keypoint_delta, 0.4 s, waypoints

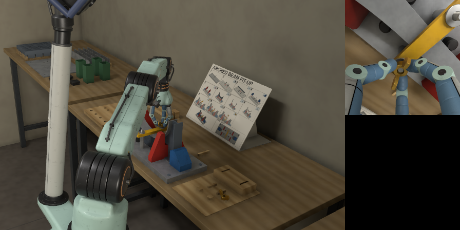R -20 731 1595, 2 100 -3, -74 4 67, 15, tips 0 -18 146, 12 6 146, -14 7 146. Base. Camera 1706, 1 40 92, 100 -4 0

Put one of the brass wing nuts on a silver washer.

R499500499506500495494500506t500492501i504502500m497502500 B500500500
